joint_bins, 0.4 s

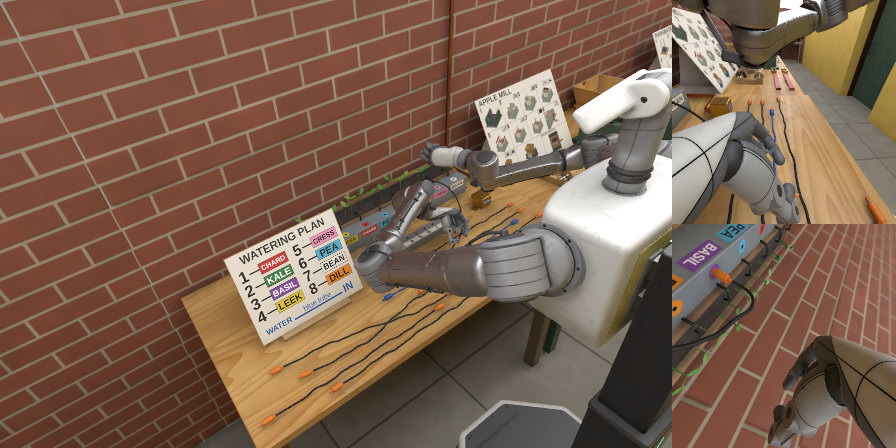R joints 46 54 -64 99 -36 -43 25, 777 -234 260, 90 -44 -10, 44 89 9, 11, tips 17 31 122, 18 71 123, 7 47 80, -11 44 71. L joints 56 20 -58 84 101 -68 -11, 507 -113 79, -61 -9 -79, -15 99 0, 14, tips 16 -29 122, 18 -72 123, 6 -47 80, -11 -43 72. Torso joints 763. Base. Camera -227 740 1003, 70 -38 -60, -55 -83 -12

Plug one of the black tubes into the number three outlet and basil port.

128 128 128 128 128 128 128 29 128 128 128 128 128 128 128 128 128 128 128 128 127 126 127 124 127 128 124 35 128 128 128 128 128 128 128 128 128 128 128 128 128 128 128 128
